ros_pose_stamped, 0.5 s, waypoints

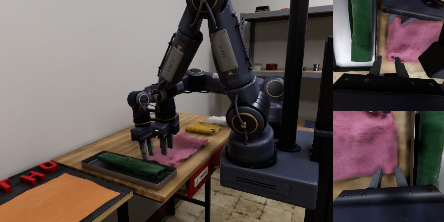R 447 186 820, -14 -1 -99, -2 100 -1, 32. L 338 214 878, 11 -21 -97, 2 -98 21, 33. Base. Camera -111 920 1219, 52 -82 -24, -85 -53 -3
right_pose: {position: {x: 0.4468, y: 0.1858, z: 0.8198}, orientation: {x: 0.011, y: -0.998, z: 0.004, w: 0.069}}
right_gripper: {position: 0.0319}
left_pose: {position: {x: 0.3377, y: 0.2143, z: 0.8776}, orientation: {x: 0.993, y: 0.016, z: 0.053, w: 0.106}}
left_gripper: {position: 0.0335}
base: {forward: 0.0000, left: 0.0000, turn_left: 0.000}

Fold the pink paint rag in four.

right_pose: {position: {x: 0.4471, y: 0.1859, z: 0.8156}, orientation: {x: 0.011, y: -0.998, z: 0.000, w: 0.069}}
right_gripper: {position: 0.0259}
left_pose: {position: {x: 0.3378, y: 0.2143, z: 0.8778}, orientation: {x: 0.993, y: 0.016, z: 0.053, w: 0.106}}
base: {forward: 0.0000, left: -0.0001, turn_left: 0.000}
